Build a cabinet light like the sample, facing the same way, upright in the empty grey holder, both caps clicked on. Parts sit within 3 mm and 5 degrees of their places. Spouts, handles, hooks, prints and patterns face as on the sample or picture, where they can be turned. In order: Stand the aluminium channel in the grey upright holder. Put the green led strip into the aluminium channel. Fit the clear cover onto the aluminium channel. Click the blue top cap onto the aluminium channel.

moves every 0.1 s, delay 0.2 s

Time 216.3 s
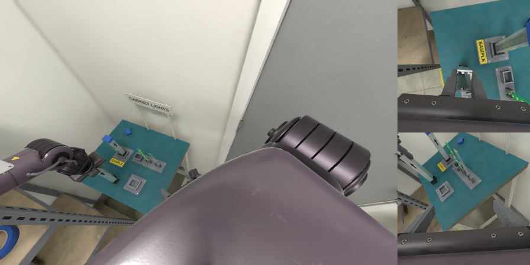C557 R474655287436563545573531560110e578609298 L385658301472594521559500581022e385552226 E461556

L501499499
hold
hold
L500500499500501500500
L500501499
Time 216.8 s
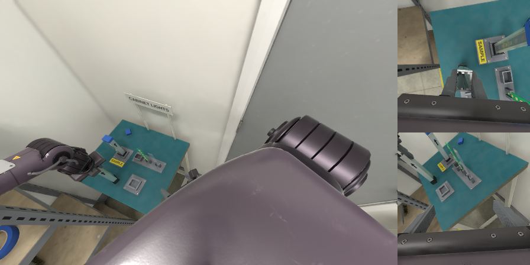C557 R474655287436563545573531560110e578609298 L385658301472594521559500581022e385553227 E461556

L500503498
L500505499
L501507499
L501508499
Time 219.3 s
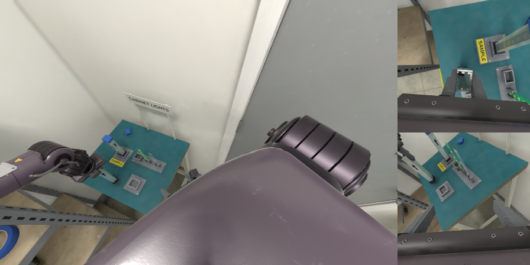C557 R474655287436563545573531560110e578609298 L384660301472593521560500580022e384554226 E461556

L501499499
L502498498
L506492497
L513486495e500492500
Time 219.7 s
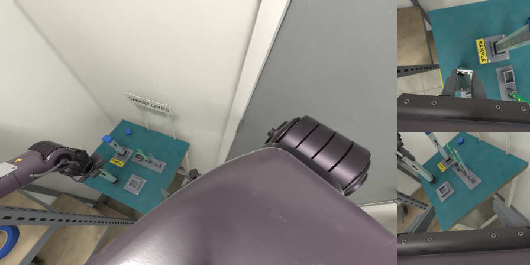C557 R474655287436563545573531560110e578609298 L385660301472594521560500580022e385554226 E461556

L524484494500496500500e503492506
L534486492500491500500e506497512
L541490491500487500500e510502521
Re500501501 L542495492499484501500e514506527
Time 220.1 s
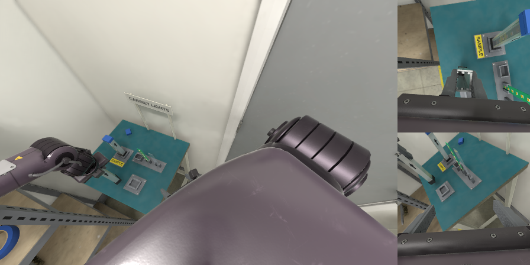C557 R474655287436563545573531560110e578609298 L393655299471594520556500583022e385552227 E461556

L537499493499486501500
L530503495500491500500
L518510495
L507510497500499500500
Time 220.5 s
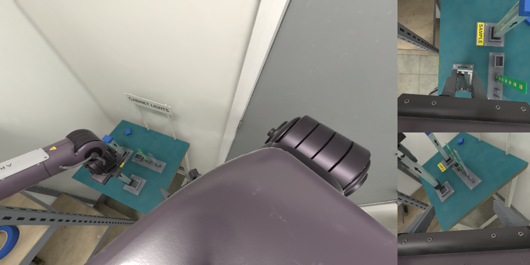C557 R474655287436563545573532560110e577609298 L409654296467593513538501592022e389553236 E461556

L502507498
hold
hold
hold
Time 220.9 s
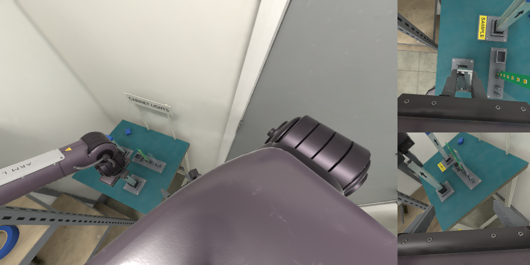C557 R474655287436563545573531560110e578609298 L413657295466593512536501593022e392557240 E461556

L500502499501499500500
L500506498
L500507498
L500506499501500500500
L501506499
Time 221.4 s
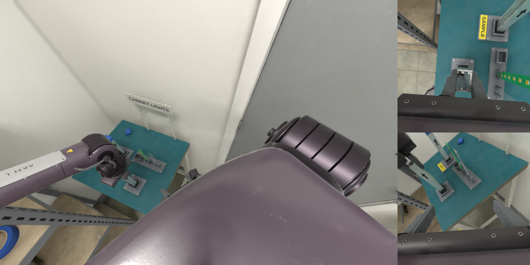C557 R474655287436563545573532560110e578609298 L412659295466593513535500594023e392558240 E461556

L501504498500500500515
L501502499
L501500499
hold
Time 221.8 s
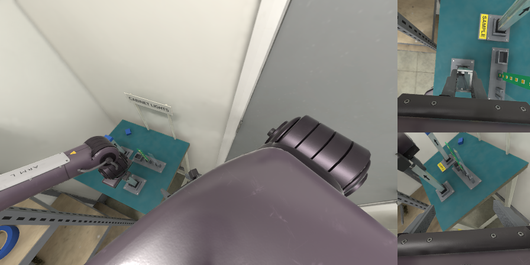C557 R474655287436563545573531560110e578609298 L413661295466593513535500594022e392559240 E461556

hold
hold
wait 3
L500490499
L500480499
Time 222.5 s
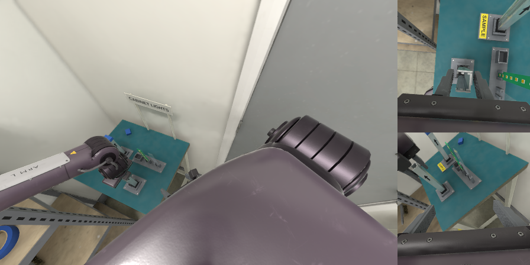C557 R474655287436563545573532560110e578609298 L413661295466593513535500594037e392559240 E461556

L501472499e498480500
Re499499501 L503469503500500500485e503470506
L510477516500500499500e514469519
L518487530499500498500e523482528
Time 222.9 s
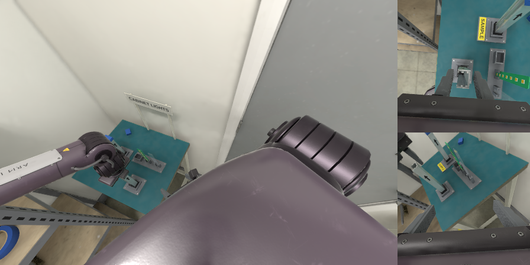C557 R474655287436563545573531560110e578609298 L413654295466593513535499594037e392554239 E461556

L524495540
L526501544499500498500
L524505541
L520507535500500499500
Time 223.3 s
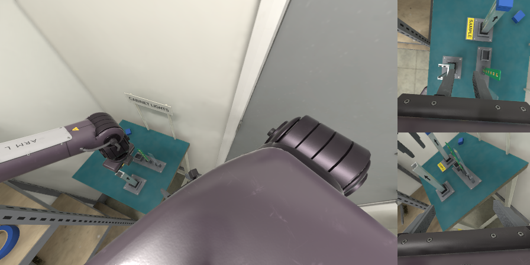C557 R474655287436563545573531560110e577609298 L419647308468594512535500594026e400546250 E461556

L512508524
L505507513
L501504505
L500501500
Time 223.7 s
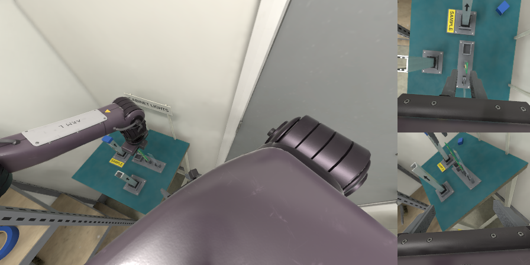C557 R474655286436563545573532560110e577609298 L427650323470595511535501594022e413551260 E461556

hold
hold
hold
hold
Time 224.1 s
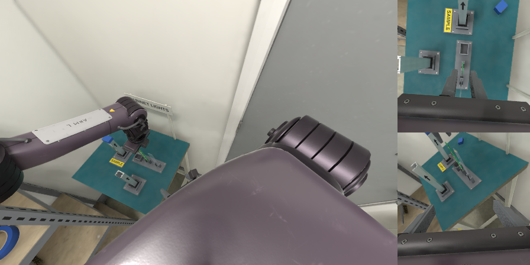C557 R474655286436563545573532560110e577609298 L428652325470595511535500594022e415553261 E461556

L499499498
hold
L499500498
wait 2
L500499498
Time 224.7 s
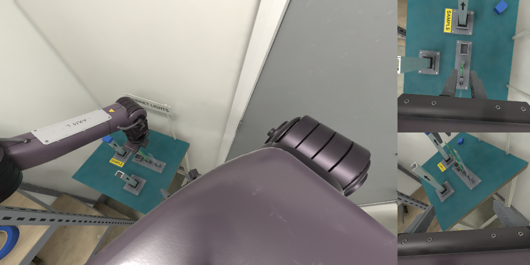C557 R474655287436563545573532560110e577609298 L428652325470595512535500594022e414553261 E461556

L499502498
L496509498
L495513498500501500500
L495512499
L497508500
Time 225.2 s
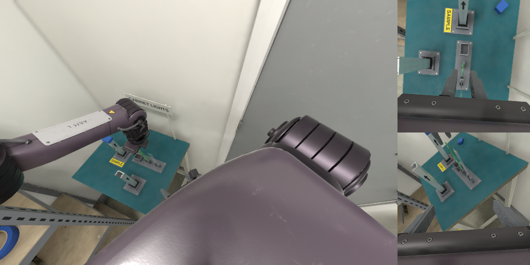C557 R474655287436563545573532560110e577609298 L427654325470595511535500594022e414554261 E461556

L499503499
hold
L500499498500500500477
hold
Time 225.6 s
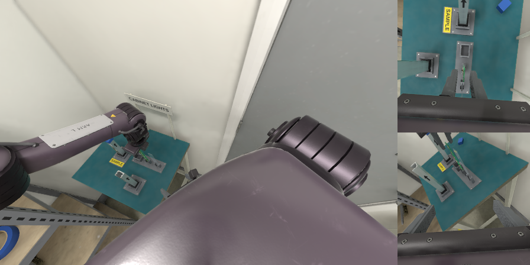C557 R474655287436563545573532560110e578609298 L426658325470595512536500593022e415556261 E461556

hold
hold
hold
hold
hold
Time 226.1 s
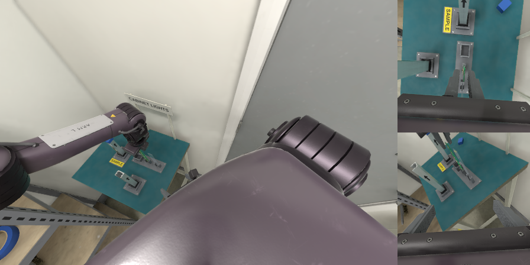C557 R474655287436563545573532560110e577609298 L426658325470595511536500593008e415556261 E461556

L500499498
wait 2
L500491498
L500481498
L499467497
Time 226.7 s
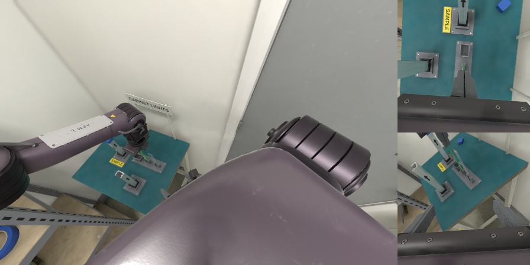C557 R474655287436563545573532560110e577609298 L426658325470595512536500593000e414556261 E461556

L499457495e492474494
L496453489e491465492
L493454483e491456488
L491456476500500500500e491449482
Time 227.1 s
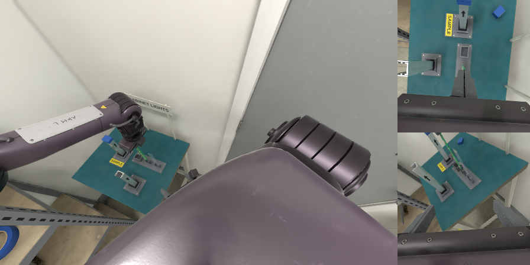C557 R474655286436563545573532560110e577609298 L426644324470595512536500593000e411548259 E461556

L489459470e490451476
L487462467500500499500e490455471
L487464466e487463467
L487467466e485473466
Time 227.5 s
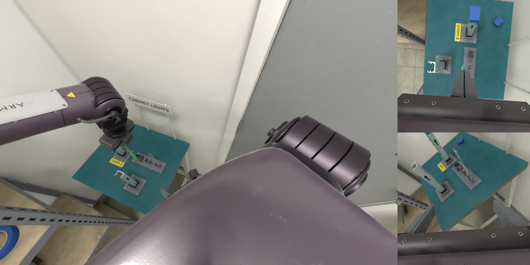C557 R474655286436563545573532560110e577609298 L423627317470594512536499593000e407527251 E461556

L487471468500499500500e490473466
L489482472e494480473
L492493478500500500500e493492481
L496504488e494501492
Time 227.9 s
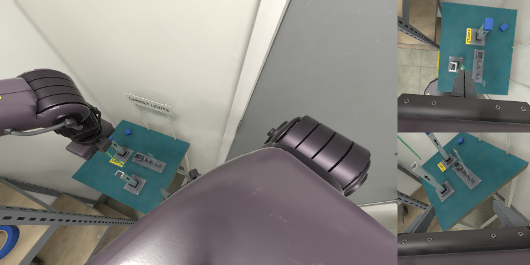C557 R474655287436563545573532560110e578609298 L416610301470595513536499593000e402512236 E461556

L499510496
L500508499
hold
hold
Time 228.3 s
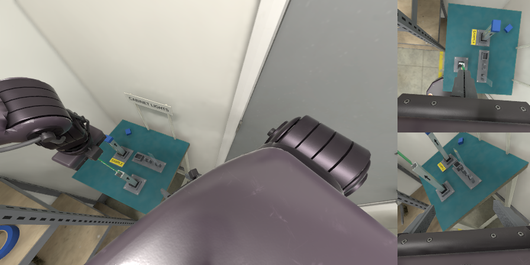C557 R474655287436563545573531560110e578609299 L414610295471595513536498593000e399511231 E461556

hold
hold
hold
hold
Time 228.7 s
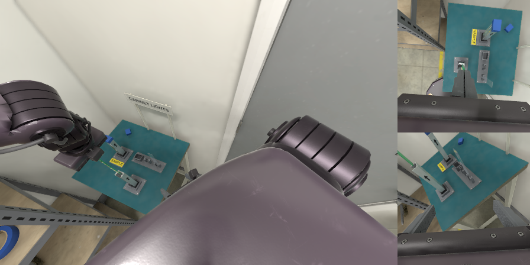C557 R474655287436563545573532560110e578609298 L414611295470595513536499593000e399511231 E461556

hold
hold
L501501498
L501502499
L501504499
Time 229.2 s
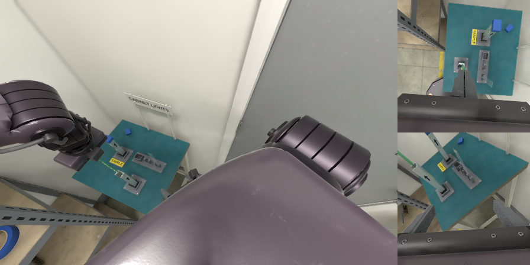C557 R474655287436563545573532560110e578609298 L414612295470595513536499593000e399511231 E461556

L501506499
L501505499
hold
hold
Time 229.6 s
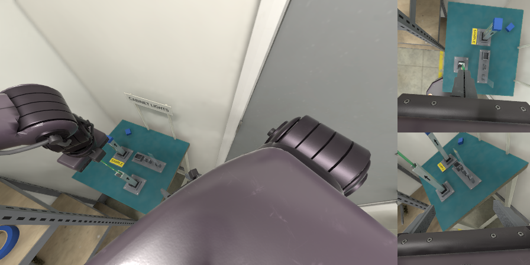C557 R474655287436563545573532560110e578609298 L414614295471595513536499593000e399512232 E461556

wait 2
L500505499
L500513499
L500524498
L500532498
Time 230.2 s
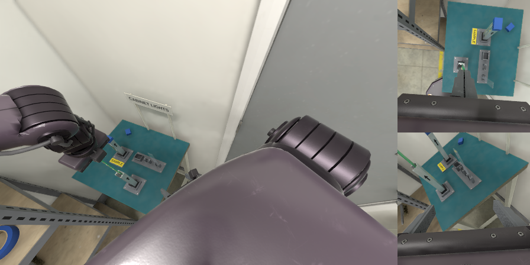C557 R474655287436563545573532560110e577609298 L414615295470595513536499593000e399513233 E461556

L500536499e500519515
L501538499e500521515
L501539498501501500500e494531512
L500537498e493533509
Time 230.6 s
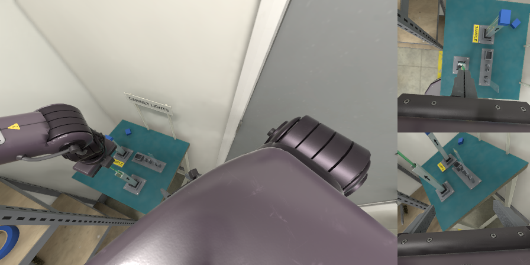C557 R474655287436563545573531560110e578609298 L414628295470595513536499593000e399520238 E461556

L500533498e498526509
L500527499e501521509
L501519499e499518505
L501512499500500500514e498515502
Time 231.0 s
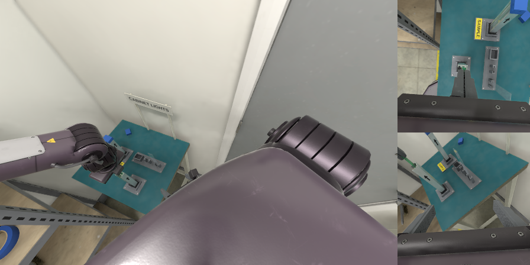C557 R474655287436563545573531560110e578609298 L414645295471595513537498593000e397532243 E461556

L500505499e499509501
hold
hold
hold
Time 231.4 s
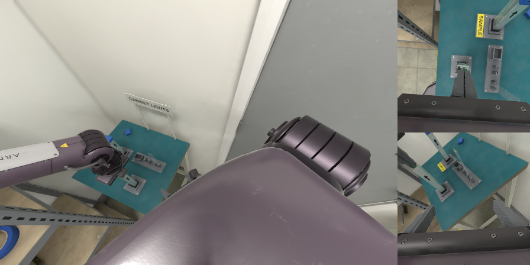C557 R474655287436563545573532560110e578609298 L414652295470595513537499593000e396538244 E461556

hold
hold
hold
L503493498
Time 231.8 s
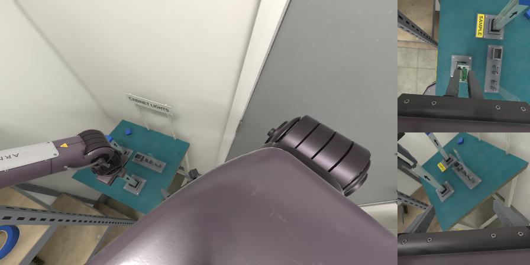C557 R474655287436563545573532560110e578609298 L414652295470595513537498593014e396538244 E461556

L507487500500500500506
L516487507
L525490516
L531496524
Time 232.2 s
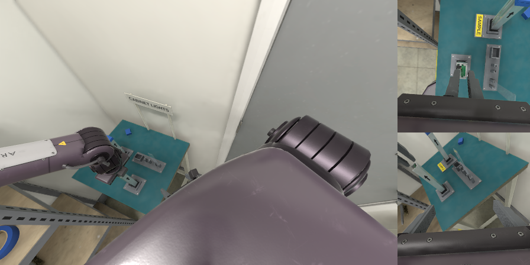C557 R474655287436563545573531560110e578609298 L417648296470595513537499593014e397537244 E461556

L535501528499500500500
L535503529499499500500e534509529
L533504528499499500500
L528505525
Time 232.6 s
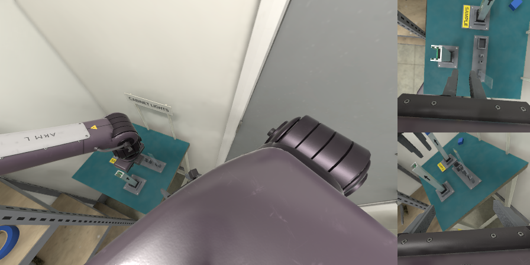C557 R474655287436563545573531560110e577609298 L430647307471595512536500593020e406539254 E461556

L522507520
L513507513
L506507507
L502504503
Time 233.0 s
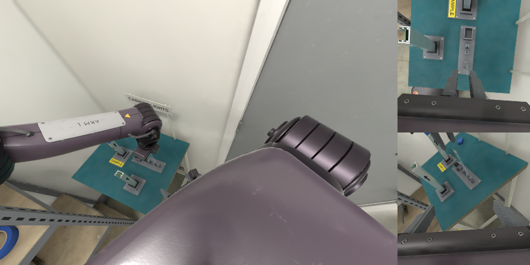C557 R473655287436563545573532560110e577609298 L441650318470595511536501593020e419544264 E461556

hold
hold
L497506498
L495512498501500499500
